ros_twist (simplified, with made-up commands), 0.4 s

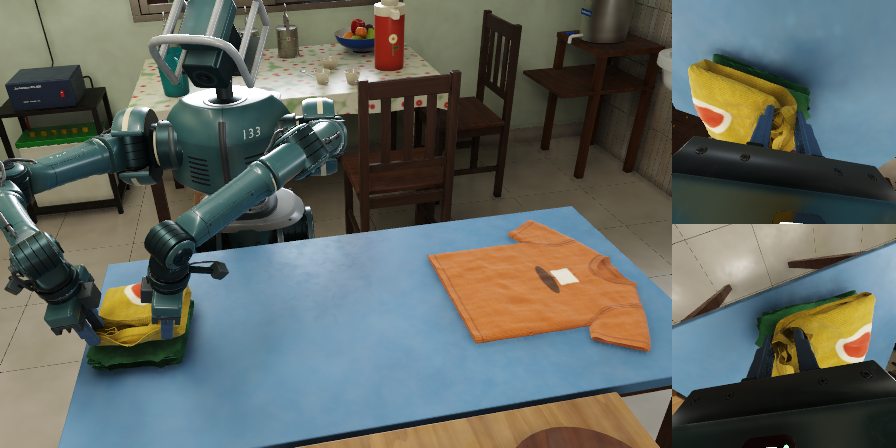R 509 -217 881, -24 11 -96, -97 -6 24, 28. L 504 -86 881, -21 -23 -95, 97 6 -23, 28. Base. Camera 1337 203 1578, -86 3 -52, 5 100 -4

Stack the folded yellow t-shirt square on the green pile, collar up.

right_twist: {linear: {x: 0.019, y: 0.000, z: 0.009}, angular: {x: 0.03, y: -0.29, z: 0.00}}
right_gripper: {position: 0.047}
left_twist: {linear: {x: 0.022, y: 0.001, z: 0.008}, angular: {x: 0.00, y: -0.28, z: 0.00}}
left_gripper: {position: 0.048}
cmd_vel: {linear: {x: 0.000, y: 0.000}, angular: {z: 0.000}}
